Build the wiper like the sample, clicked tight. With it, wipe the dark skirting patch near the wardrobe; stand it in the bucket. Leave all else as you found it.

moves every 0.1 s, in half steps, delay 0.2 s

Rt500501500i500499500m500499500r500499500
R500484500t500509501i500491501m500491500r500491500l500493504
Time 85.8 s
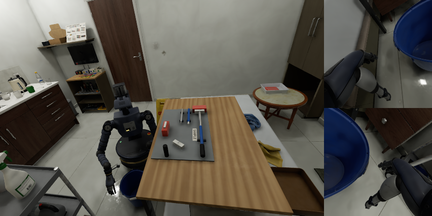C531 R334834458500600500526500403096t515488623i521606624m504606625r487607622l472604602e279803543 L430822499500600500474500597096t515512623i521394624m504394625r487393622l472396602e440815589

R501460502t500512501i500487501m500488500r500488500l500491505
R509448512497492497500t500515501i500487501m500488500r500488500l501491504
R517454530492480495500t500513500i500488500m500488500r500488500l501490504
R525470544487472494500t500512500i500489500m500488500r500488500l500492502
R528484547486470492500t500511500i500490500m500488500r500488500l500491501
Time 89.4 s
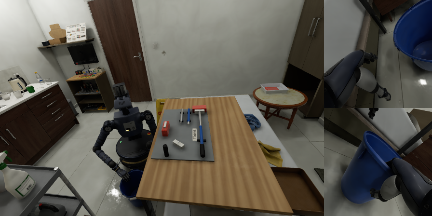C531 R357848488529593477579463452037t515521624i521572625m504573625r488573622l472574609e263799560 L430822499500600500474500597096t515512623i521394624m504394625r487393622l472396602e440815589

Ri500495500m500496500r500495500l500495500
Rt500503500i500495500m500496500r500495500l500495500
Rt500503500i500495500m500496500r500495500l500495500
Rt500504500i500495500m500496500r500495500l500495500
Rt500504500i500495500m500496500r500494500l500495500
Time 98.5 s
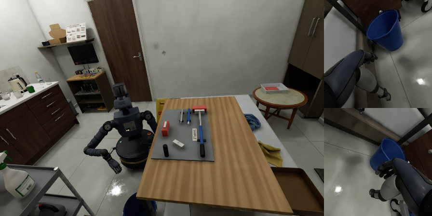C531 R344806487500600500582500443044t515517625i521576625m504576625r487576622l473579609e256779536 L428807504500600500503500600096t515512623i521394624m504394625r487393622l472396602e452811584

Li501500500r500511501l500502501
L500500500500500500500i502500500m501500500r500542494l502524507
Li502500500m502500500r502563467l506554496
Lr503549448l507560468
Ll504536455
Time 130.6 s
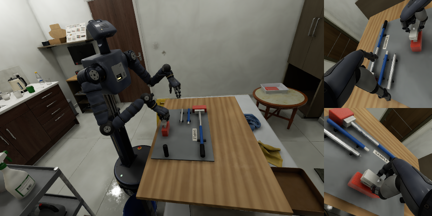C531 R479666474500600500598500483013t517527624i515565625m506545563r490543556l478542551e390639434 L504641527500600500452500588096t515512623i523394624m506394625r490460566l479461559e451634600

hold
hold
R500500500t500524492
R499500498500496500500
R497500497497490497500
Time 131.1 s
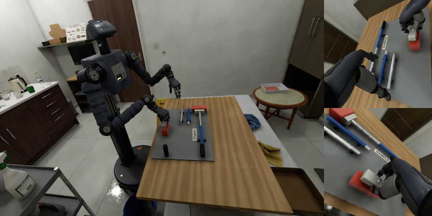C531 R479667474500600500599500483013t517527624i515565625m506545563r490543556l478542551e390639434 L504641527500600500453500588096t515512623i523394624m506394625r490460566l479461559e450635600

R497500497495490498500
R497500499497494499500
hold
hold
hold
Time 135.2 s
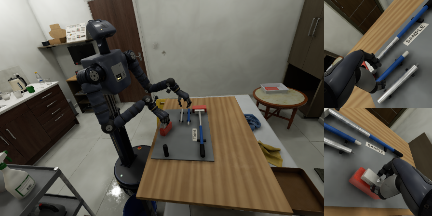C531 R479672473502600497590497456012t518528624i515565625m506545563r490543556l478542550e389643444 L522664511499600500406499535035t515477624i524428625m506427625r490460565l479461559e449641575

L522524483499480498500e515494484
L512512491500488500500
hold
hold
hold
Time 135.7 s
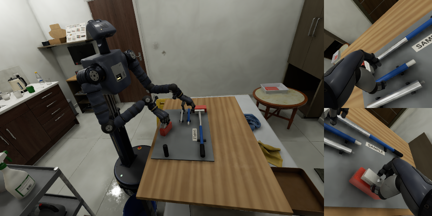C531 R479672473502600498590497456012t518528624i515565625m506545563r490543556l478542551e389642444 L527670507500600500401500517042t515482624i524425625m506424625r490460567l479461560e452639571

hold
hold
L506502498
hold
L504502499
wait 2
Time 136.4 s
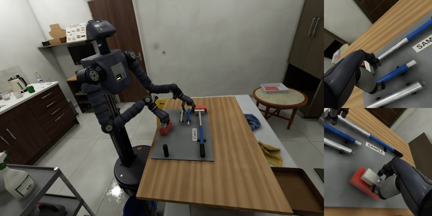C531 R479672473502600497590497456012t518528624i515565625m506545563r490543556l478542551e389642444 L527670507500600500401500517042t515482624i524425625m506424625r490460567l479461560e452639571

R499524498
R499528498
R497528499
R497528499
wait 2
R497532499
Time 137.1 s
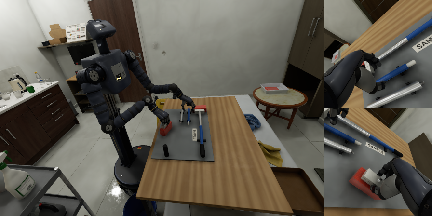C531 R479672473503600497590496456012t518527624i515564625m506545563r490543556l478542551e389643444 L527670507500600500401500517042t515482624i524425625m506424625r490460567l479461560e452639571

R497536499
hold
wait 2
Rt504548473i510455472
Rt505550470i511453469
R497534499t505550470
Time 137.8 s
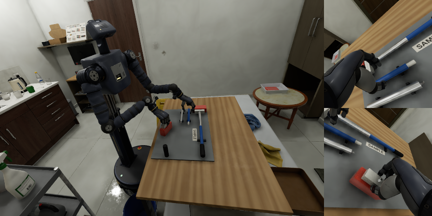C531 R479673473503600498590496456012t518528624i515564624m506545563r490543556l478542551e388643444 L527670507500600500401500517042t515482624i524425625m506424625r490460567l479461560e452639571

R499536496i511451469
R502536495
R502538495
hold
hold
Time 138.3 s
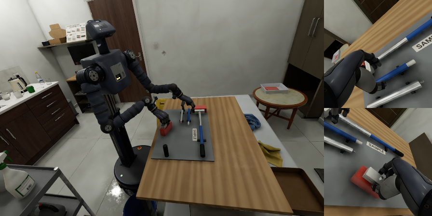C531 R478673474503600498590496456010t517533622i515570624m506545563r490543556l478542551e388643444 L527670507500600500401500517042t515482624i524425625m506424625r490460567l479461560e452639571

hold
R502518495499500503500t502525490i505470490
R501502497501500502500t500499500i500499500
R504498499t500499500i500502500
R502498499500500500500t500499499i500504500
R500492500t500498499i500504500
R500482500t499491501i500505501m500499503r500499502l500499501
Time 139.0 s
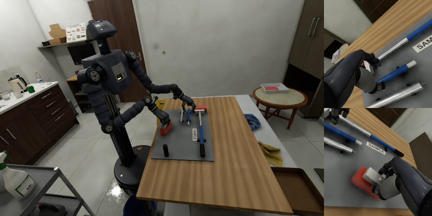C531 R479673474503600498590497456014t517530622i514572624m506545563r490543556l478542551e388643444 L528671506499600500401499517042t515482624i524425625m506424625r490460567l479461560e452640571

R502472499t498490502i500505501m500499506r500500504l501498505e512496493
R504468499i500502501m500500506r500499504l500499504
R505472502t499496501i501498500m500500506r500497504l501498504
R508476510m500499505r500498504l500499504
R507486514m500499504r500499505l501499504
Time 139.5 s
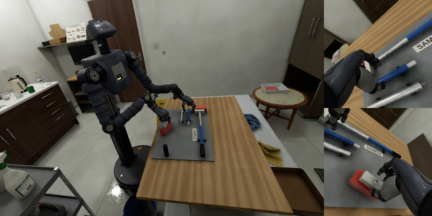C531 R480666474503600498590496456026t516519624i515576625m506545570r490541561l478540555e391642444 L528671506499600500401499517042t515482624i524425625m506424625r490460567l479461560e452640571

R509494514
R505500509
Rm500500501
R500502500
hold
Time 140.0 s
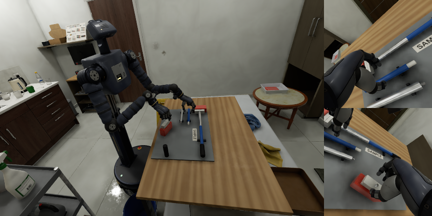C531 R481664476503600498590497456026t515518624i515575625m506544574r490540566l479539559e393642446 L528671507499600500401500517042t515482624i524425625m506424625r490460567l479461560e452640571

Rt500503500i500497500
Rt500504500i500496500
R498502501t500504500
Rt500504500i500497500
Ri500496500
Rt500503500
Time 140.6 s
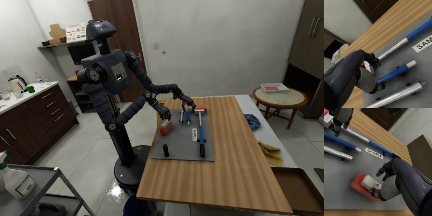C531 R481664476503600498590497456020t515522624i515571625m506543574r490540566l479539559e393642446 L528671507499600500401500517042t515482624i524425625m506424625r490460567l479461560e452640571

Rt499503500i499496500
Rt499503500i499497500
Rt500503500i500496500
R500502500t500504500i500496500
R500506500i500496500
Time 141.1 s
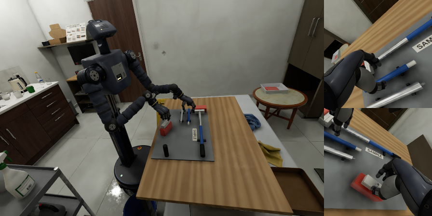C531 R481664476503600498590497456013t515527624i515566625m506543574r490540566l479539559e393642446 L528671507499600500401500517042t515482624i524425625m506424625r490460567l479461560e452640571

R500508500t500504500i500496500
R500508500t500503500i501496500
R500506500t500503500i501495500
R500506500t500504500i501496500
R500508500i500497500
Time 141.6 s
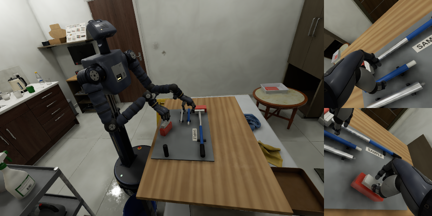C531 R481666476503600498590497456005t515532624i516560625m506544574r490540566l479539559e393643446 L528671507499600500401500517042t515482624i524425625m506424625r490460567l479461560e452640571

R500510500t500504500i500498500
R499514498500500500500t500504499i500496499
R499520498t502514496i503486495m500500497r500500498l500501499
R499524498t503523491i504477490r500500497l501500497
R502526495t504524490i504480490m500500497r500500497l501500497
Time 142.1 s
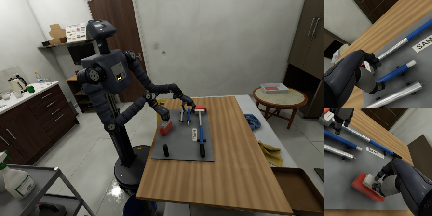C531 R481667477504600498590496456000t514535624i516555625m506544574r490540566l479539559e392643446 L527670507500600500401500517042t515482624i524425625m506424625r490460567l479461560e452639571

R504526492i502485492m500500497r500500497l501500497
Rm500500497r500500497l500500497
Rm500500497r500500497
Rt503498502i498509503m500500499r500500499
R505502496500500500500m500500506r500500505l500500504
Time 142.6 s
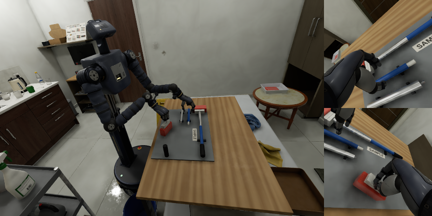C531 R481667478504600498590496456000t512539623i518547622m506544569r490540560l479539554e392643446 L527670507500600500401500517042t515482624i524425625m506424625r490460567l479461560e452640571

Rt503498502
R504506499t503499501i499504501
Rr500500502l500500502 L500500500
hold
R500510500t503502500
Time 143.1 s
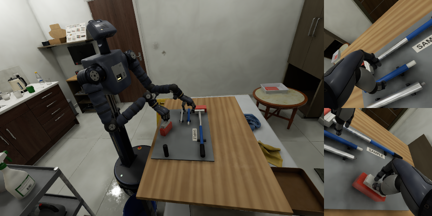C531 R481667477503600499590496456000t514536625i516556625m506544574r490540565l479539558e392643447 L528671506499600500401500517042t515482624i524425625m506424625r490460567l479461560e452640571

R502514499l500500501
R502520499
R499524498
R499528498t504502500
Rt505502500i500499500
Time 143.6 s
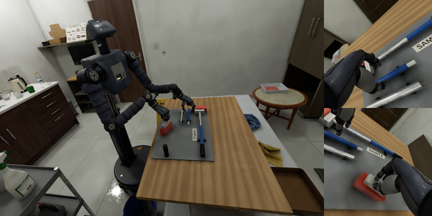C531 R481667478504600499590496456000t513537625i516557625m506544574r491540566l479539560e392643447 L527670507500600500401500517042t515482624i524425625m506424625r490460567l479461560e452639571

hold
R500528496
Rt506502499
Ri500499500
R500532496
R499534496
Rt507504499
R499534498
